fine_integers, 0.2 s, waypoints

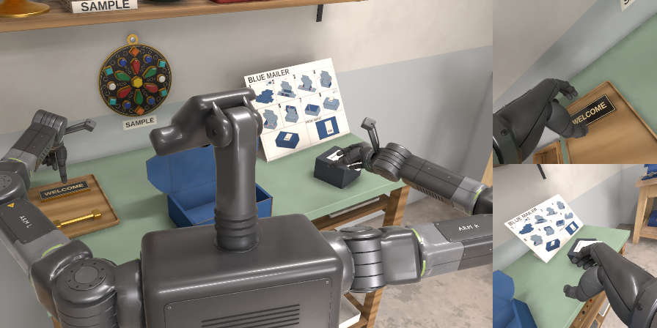R 513 -392 969, 60 56 -57, 68 -73 -1, 50, tips 15 14 124, 21 79 125, 4 79 125, -13 80 121, -28 81 109. L 740 362 878, 0 0 -100, -96 -28 0, 67, tips 15 -6 125, 24 -87 125, 6 -88 126, -10 -41 66, -21 -39 60. Base. Camera -454 127 1569, 83 -22 -51, -24 -97 4
51282,-39236,96924,-23419,-9116,-12263,4974,1476,1441,12400,2082,7934,12508,392,7895,12510,-1290,7966,12135,-2770,8136,10949,74012,36225,87822,25170,-18793,-11,6677,1539,-571,12462,2399,-8732,12526,606,-8763,12562,-992,-4051,6579,-2149,-3878,5957,0,0,0

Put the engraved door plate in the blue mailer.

51311,-39230,96888,-23409,-9112,-12271,4957,1481,1442,12401,2075,7882,12506,395,7900,12505,-1288,7983,12138,-2760,8135,10943,74047,36153,87197,25184,-18791,2,6701,1549,-600,12459,2393,-8715,12526,611,-8814,12583,-993,-4049,6585,-2105,-3890,5901,0,-12,1
